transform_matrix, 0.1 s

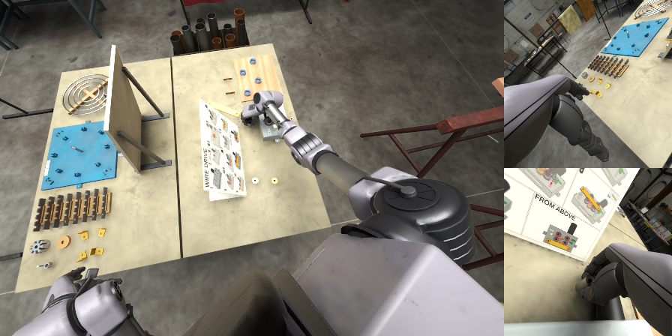R 605 -373 34, 0 0 -100, 79 61 0, 12, tips 15 34 124, 22 62 125, 5 61 125, -11 40 64, -27 37 58. L 380 394 288, 0 0 -100, -78 -63 0, 96, tips 15 12 123, 26 -105 124, 5 -106 125, -16 -106 122, -40 -102 103. Base. Camera 199 -34 842, 24 -21 -95, -66 -75 0
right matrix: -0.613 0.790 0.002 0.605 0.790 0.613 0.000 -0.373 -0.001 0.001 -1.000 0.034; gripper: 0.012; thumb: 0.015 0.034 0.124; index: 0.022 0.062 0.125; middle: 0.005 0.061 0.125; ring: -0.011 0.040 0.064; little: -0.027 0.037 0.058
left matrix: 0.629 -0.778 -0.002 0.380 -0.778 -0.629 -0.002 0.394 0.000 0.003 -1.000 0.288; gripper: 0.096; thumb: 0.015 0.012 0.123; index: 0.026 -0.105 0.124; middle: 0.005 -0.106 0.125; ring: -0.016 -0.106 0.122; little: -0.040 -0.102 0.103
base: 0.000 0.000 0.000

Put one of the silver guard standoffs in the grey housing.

right matrix: -0.610 0.792 0.002 0.604 0.792 0.610 0.000 -0.374 -0.001 0.001 -1.000 0.039; gripper: 0.000; thumb: 0.017 0.047 0.120; index: 0.021 0.054 0.123; middle: 0.005 0.055 0.123; ring: -0.011 0.040 0.061; little: -0.027 0.037 0.056
left matrix: 0.628 -0.779 -0.003 0.380 -0.779 -0.628 -0.003 0.394 0.001 0.005 -1.000 0.287
